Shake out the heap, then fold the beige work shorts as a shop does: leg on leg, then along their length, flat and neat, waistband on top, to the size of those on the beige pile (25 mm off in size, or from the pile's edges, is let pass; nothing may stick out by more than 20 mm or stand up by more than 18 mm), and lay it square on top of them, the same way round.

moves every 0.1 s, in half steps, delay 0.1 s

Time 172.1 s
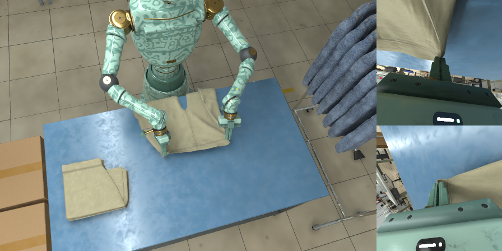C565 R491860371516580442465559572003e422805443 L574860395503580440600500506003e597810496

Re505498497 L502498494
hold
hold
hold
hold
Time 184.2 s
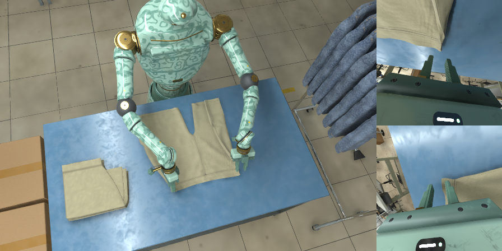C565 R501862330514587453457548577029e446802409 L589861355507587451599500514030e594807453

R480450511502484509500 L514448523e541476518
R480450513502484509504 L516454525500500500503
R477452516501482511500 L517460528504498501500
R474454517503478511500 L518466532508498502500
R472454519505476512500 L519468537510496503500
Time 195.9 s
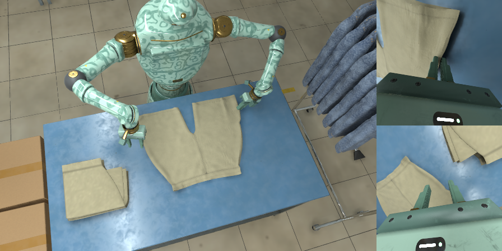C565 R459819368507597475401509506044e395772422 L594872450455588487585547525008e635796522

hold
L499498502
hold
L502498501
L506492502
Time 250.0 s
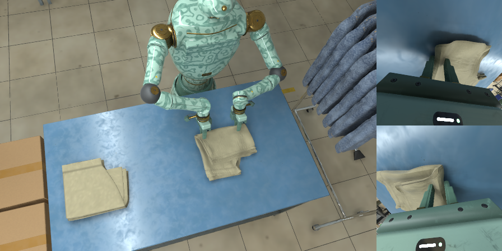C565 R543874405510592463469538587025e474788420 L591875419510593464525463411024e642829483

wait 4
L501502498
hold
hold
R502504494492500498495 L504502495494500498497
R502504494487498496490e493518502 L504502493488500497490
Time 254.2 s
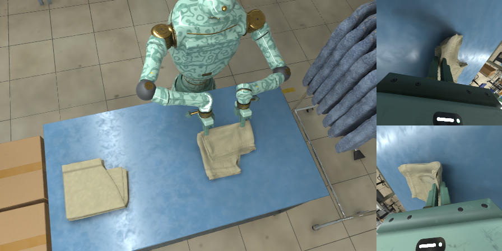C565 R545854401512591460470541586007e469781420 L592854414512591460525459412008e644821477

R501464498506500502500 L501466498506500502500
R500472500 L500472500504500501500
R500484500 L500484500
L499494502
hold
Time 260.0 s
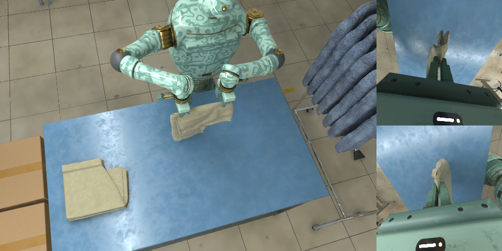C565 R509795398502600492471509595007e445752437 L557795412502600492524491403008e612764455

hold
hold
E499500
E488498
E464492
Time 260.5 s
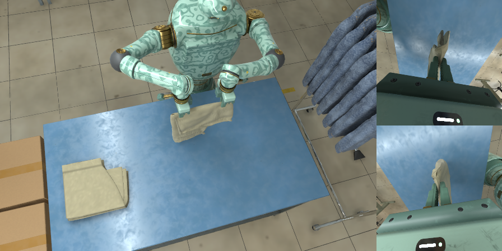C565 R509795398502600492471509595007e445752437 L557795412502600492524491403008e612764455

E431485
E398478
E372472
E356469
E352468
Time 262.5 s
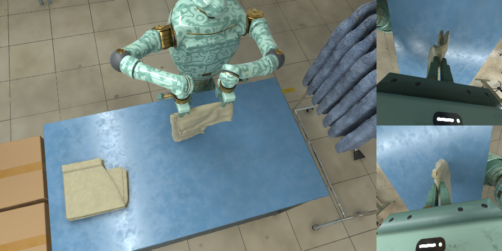C565 R509795398501600492471509595007e444752437 L556795412502600492524491403008e612764455

B500484500
B500479500
B500474500
B500469501
B500465501
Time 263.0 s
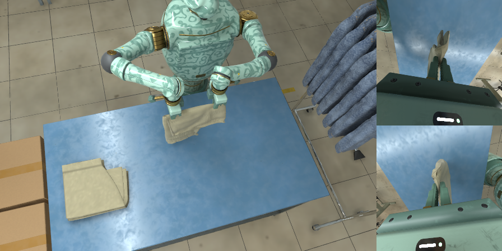C565 R499795395501600492471509595007e436752434 L546795409502600492524491403008e603764452

B500461500
B500457500
B501453500
B501450501
B500448501
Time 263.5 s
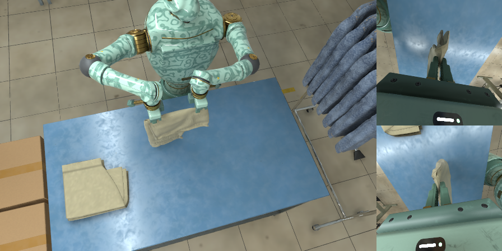C565 R477795389501600492471509595007e415752428 L525795403502600492524491403008e583764447

B500446501
B500443500
B500441500
B500441500
B500440501
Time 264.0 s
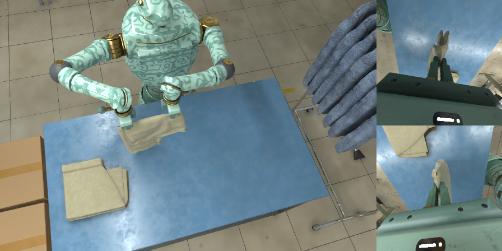C565 R448795380502600492471509595007e387752420 L496795394502600492524491403008e555764439

B500440501
B501440501
B501441500
B500442500
B500443500
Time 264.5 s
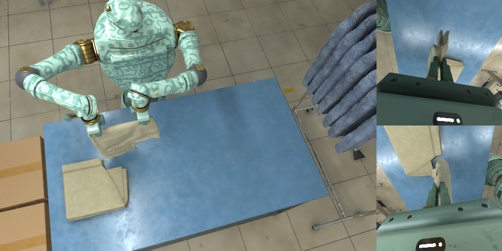C565 R418795371502600492471508595007e357752411 L466795385502600492524491403008e524764430

B500444501
B500447501
B500450500
B500454500
B500457500
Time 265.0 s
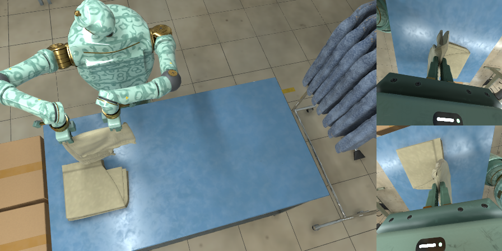C565 R391795364502600492471508595007e329752403 L439795378503600492524491403008e496764422

B500461501
B501465501
B501469500
R503498503500500500500 B500473500
R500498503 B500478500
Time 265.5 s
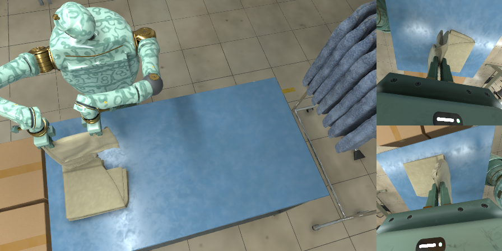C565 R373795358502600492471508595007e310752397 L421795372503600492524491403008e477764416

B500483500
B500489500
B500494500
hold
hold
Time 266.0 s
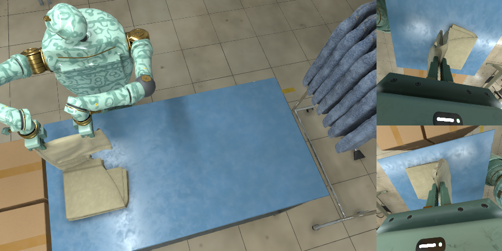C565 R367795356502600492471509595007e302752395 L414795370503600492524491403008e470764414

hold
hold
hold
E501500
E514503
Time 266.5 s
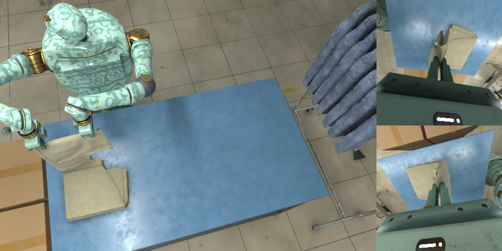C565 R367795356502600492471509595007e302752395 L414795371502600492524491403008e470764414

E541510
E575519
E606526
E624531
E626531
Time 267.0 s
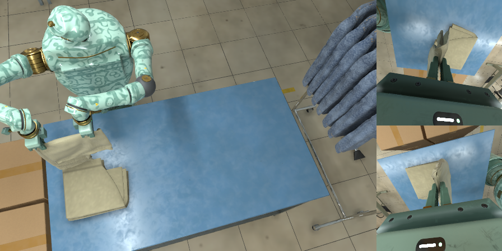C565 R367795356502600492471509595007e302752395 L415795371502600492524491403008e470764414

E610527
E578520
hold
hold
hold
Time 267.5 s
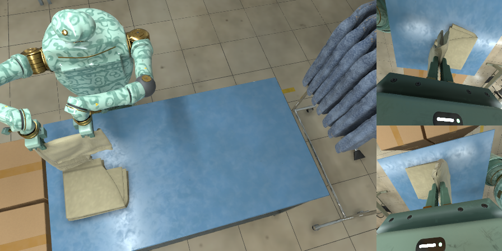C565 R367795356502600492471509595007e302752395 L415795371502600492524491403008e470764414

hold
hold
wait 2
R504496502502500500500 L504496500502500500500
R510494501504500502500 L510494497504500502500
R514492501506500502500 L516492495506500502500
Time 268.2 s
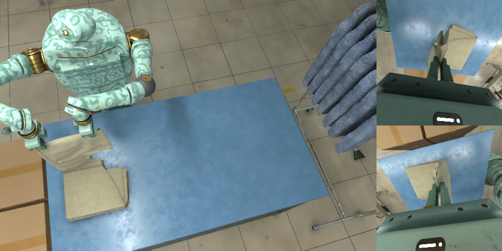C565 R368795356502600493471508595007e303752395 L415795370503600493524492403008e470763414

R514490501506502502500 L518490495506500504500
R514490501506500502500 L518490495506500504500
R514490501506500502500 L518490497506502502500
R514490501506500502500 L516492497506502502500
R512492499 L512492497504500502500
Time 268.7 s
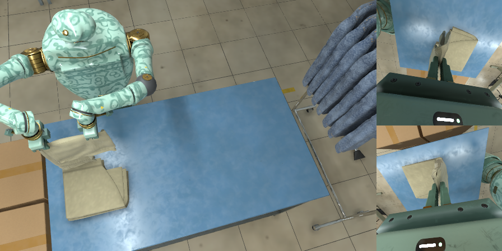C565 R371793356500600498471502596007e308749393 L420793369500600498524498403008e470762415

R506496500502500500500 L506494498
L502496500
hold
hold
hold
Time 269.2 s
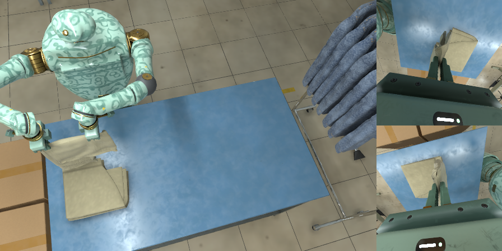C565 R373792356501600500471500596007e310749392 L421792368500600500524500403008e471762415

R500500502 L500500502
R500510502e502516494 L500510502502500500500e504496502
R500526500502500502500e501536488 L500528500e508500501
R500544498e499554482 L500544498e512514497
R502554498e495560480 L500552498e516524493
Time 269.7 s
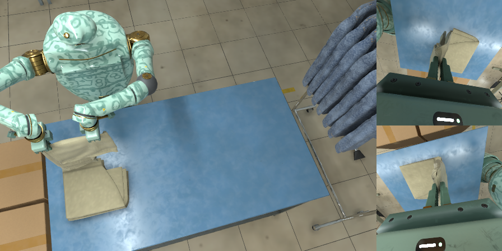C565 R373796356500600500471500596007e310753391 L421797368500600500524500403008e471762415

R500546500e495552484 L500544500e514526493
R500536502e495546488 L500536502e512524493
R500540502e495552486 L500540502e511530491
R500544502e495556484 L500542500e511532491
R500542502e495556484 L500542502e511532491
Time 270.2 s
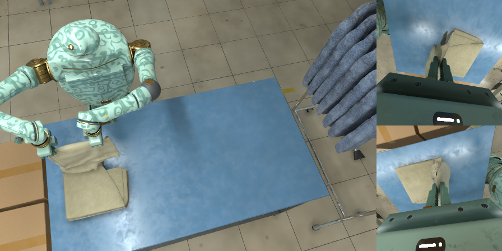C565 R373809355500600501471499596007e308767386 L421809367500600500524500403008e475769413

R500538504e495556484 L500538504e511530491
R500530504e495552484 L498530506e510526493
R500518504500500500500e497538488 L498516506e506512498
R498502504e498516496 Le502496504
hold
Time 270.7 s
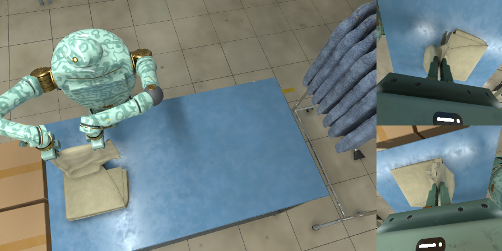C565 R373817356500600500471500596007e307781382 L421817368500600500524500403008e477776411

hold
hold
hold
hold
hold
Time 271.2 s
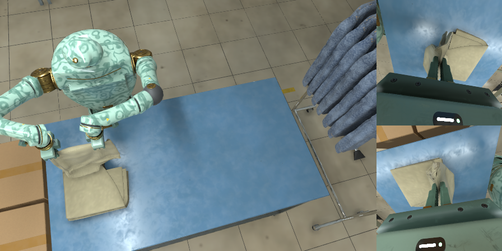C565 R373817356500600500471500596007e307781382 L421817368500600500524500403008e477775411

L500498502
hold
hold
hold
hold
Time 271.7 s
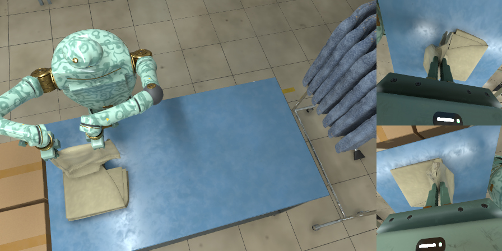C565 R373817356500600500471500596007e307781382 L421817368500600500524500403008e477775411

hold
hold
hold
hold
R500488502498500500500 L498486502498500500500
R500476504 L498474502
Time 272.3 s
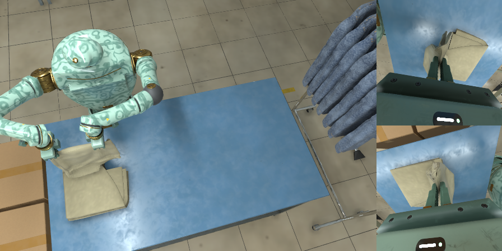C565 R373817356500600500471500596007e307781382 L421817368500600500524500403008e477775411

R500466504496502498500 L498464506496502500500
R500464506 L498462506
R498462506496500500500 L498462506496500498500
R499462510496500500500 L499462510
R495460516496500498500 L497462518496500498500
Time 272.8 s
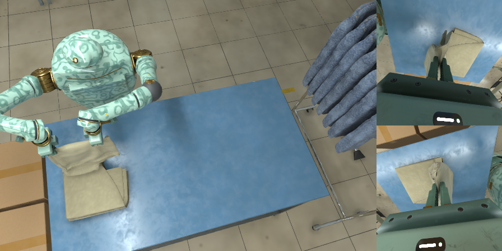C565 R373809357501600497471503596007e308777384 L420809369500600497524497403008e476770414

R494462525496500498500 L494462527496500500500
R490468533496500500500 L490468535496500500500
R489478539496500500500 L489478539496500498500
R489488541 L489488541
R489496541 L489494539
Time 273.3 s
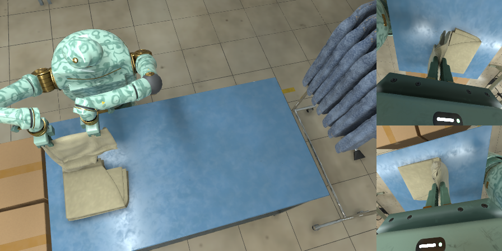C565 R371801364501600493471507596007e305773388 L419801376502600493524493403008e476763418

R491500539 L489498539e510502501
R491500537 L491500537e510512493
R490502533 L492502531e508510495
R492502527 L492502527e506502502
R495500516 L495500516e502496504
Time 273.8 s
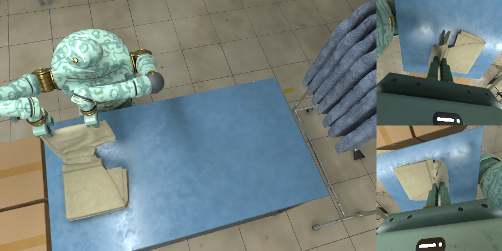C565 R368801373501600493471507595007e301774390 L416801385502600493524493403008e478763419

hold
hold
hold
hold
hold
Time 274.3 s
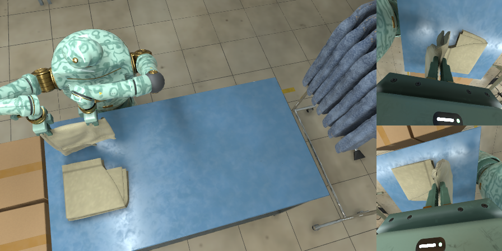C565 R367801375501600493471507596007e300774391 L415801387502600493524493403008e479763419

hold
hold
hold
hold
hold
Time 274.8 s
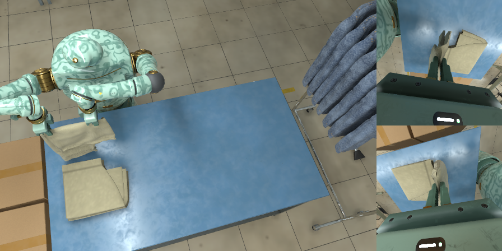C565 R367801375501600493471507596007e300774391 L415801387502600493524493403008e479763419

hold
hold
hold
hold
hold
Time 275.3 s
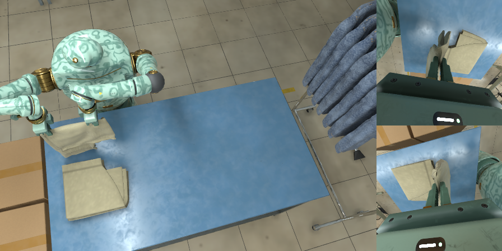C565 R367801375501600493471507596007e300774390 L415801387502600493524493403008e479763419

hold
hold
hold
hold
hold
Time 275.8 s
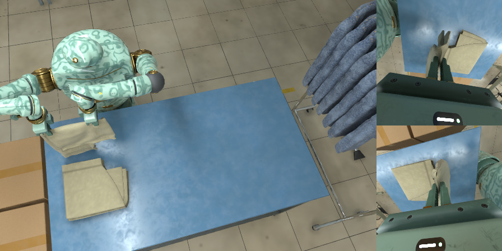C565 R367801375501600493471507596007e300774390 L415801387502600493524493403008e479763419

hold
hold
hold
hold
hold
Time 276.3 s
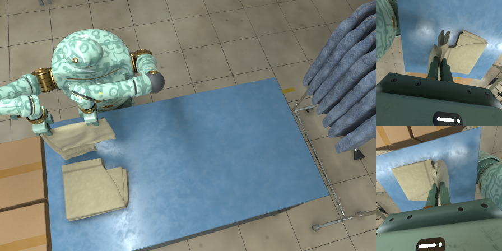C565 R367801375501600493471507596007e300774391 L415801387502600493524493403008e479763419

hold
hold
hold
hold
hold
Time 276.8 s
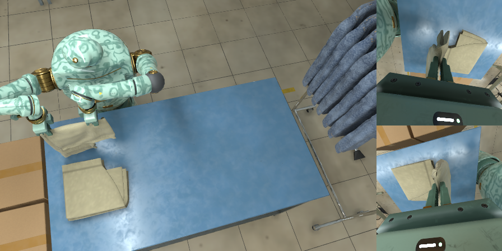C565 R367801375501600493471507596007e300774391 L415801387502600493524493403008e479763419

hold
hold
hold
hold
hold
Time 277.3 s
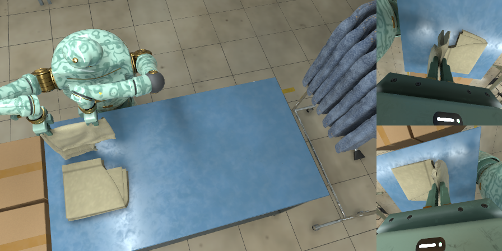C565 R367801375501600493471507596007e300774391 L415801387502600493524493403008e479763419

hold
hold
hold
R500508502 L498508502
R500518502 L498518504
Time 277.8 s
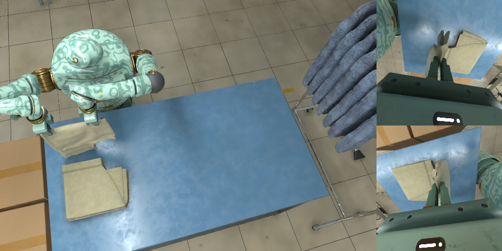C565 R367801375501600493471507596007e300774391 L415801387502600493524493403008e479763419

R500526500 L500526502
R500528502 L500528500
R500530502 L500530502
R500530500 L500530500
R502532494502500500500 L502532494502500502500
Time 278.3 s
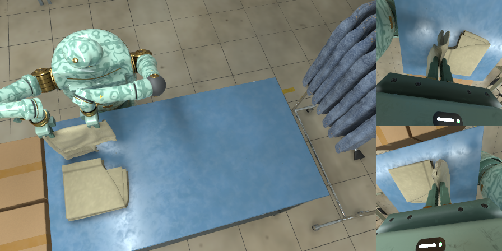C565 R367808375501600493471507596007e299778389 L415808387502600493524493403008e480766417

R503534488504500500500 L505534488504500502500
R507534481504500502500 L507534479504500502500
R508530475506500502500 L506530475506500502500
R510526469506500502500 L510526469506500502500
R510524465506500502500 L510524467506500502500
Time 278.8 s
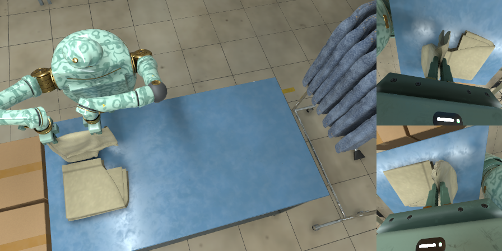C565 R369817371501600497471503596007e300783386 L416817383501600497524497403008e481773413

R510524465506500502500 L512522465508500503500
R510522465506500502500 L511522463508500503500
R510522465508500501500 L512522465506500502500
R510520465508500501500 L510520465506500502500
R510520467506500502500 L510520467506500502500
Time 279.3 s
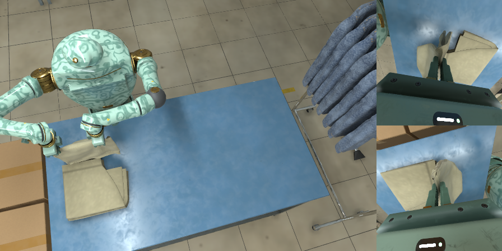C565 R371824361499600504471496596007e305785382 L419823373499600504524504403007e480780410

R510518467506500502500 L510518467506500502500
R508516469504500502500 L510518469504500502500
R508516471502500502500 L508516471502500502500
R508514473 L508514473502500500500
R506512475 L506512475
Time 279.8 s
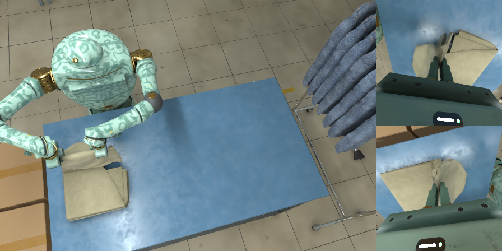C565 R374829352498600509471491595007e310787379 L422829364498600509524509403007e477786407

R505512480502500500500 L505512480
R505510484 L505510484500500502500
R503504490 L505504492
R502500498 L502500498
hold
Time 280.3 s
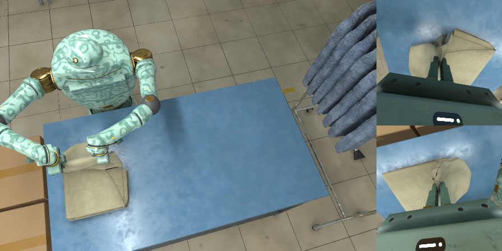C565 R375832347498599510471490595007e314788377 L424832359497599510524510403007e474789405

hold
L500498502
hold
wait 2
R500498500 L500498500
R501498492498500500500 L503498492
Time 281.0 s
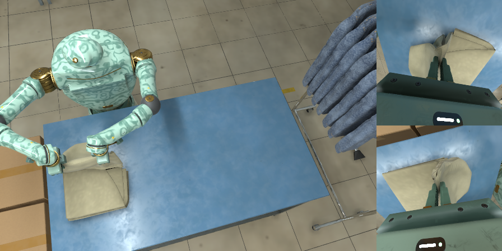C565 R375832347498599510471490595007e314788377 L424832359497600510524510403007e474789405

R505498484496500500500 L505498484498500498500
R508500475494500500500 L506500475494500498500
R508500471494500498500 L508502471494500498500
R510502469494500498500 L510502469492500499500
R510502465492500499500 L510502467492500499500
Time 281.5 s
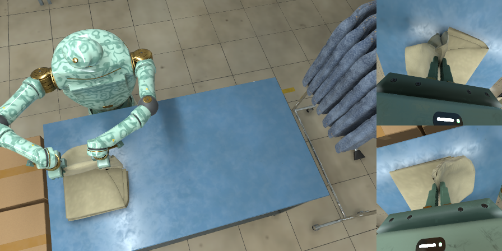C565 R377832341498600506471494596007e316788376 L425832353498600506524506403007e472790405

R509504463490500499500 L511502463490500499500
R511504461490500497500 L511504461490500497500
R511506461488500497500 L511508461488500497500
R511508461486500497500 L511510461488500497500
R511510463486500497500 L513510461486500497500
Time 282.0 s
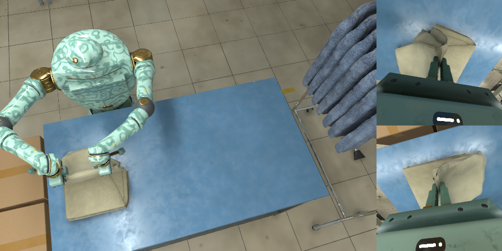C565 R380834331500600497471503596007e320789374 L428834343501600497524497403007e467792404

R511510463488500497500 L511510463486500497500
R509510463488500497500 L510512465488500497500
R510512465486500497500 L510512467488500497500
R510514469488500497500 L510512469488500497500
R508512473490500497500 L508512473488500497500
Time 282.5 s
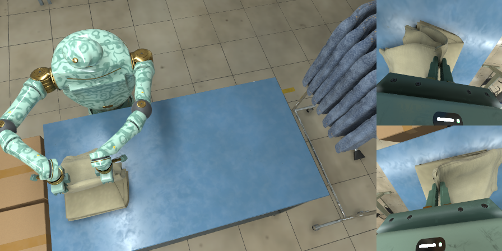C565 R383838321503599486471514595007e323792372 L431837333503599486523486404007e464795403

R506510477490500499500 L506512477490498499500
R505510482490500499500 L505510482492498499500
L503504490
R500500498
hold
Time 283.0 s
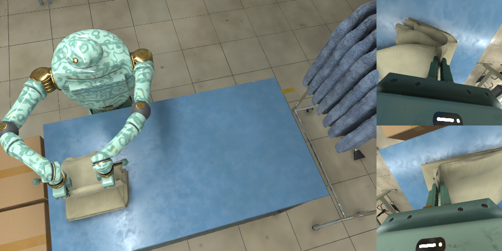C565 R384840316505598480472521594007e324795371 L432840328505598480524480405007e463798402

L500498502498500500500
hold
hold
hold
R502504494496500498500 L502504494498500498500
R503510486 L503510486496500498500
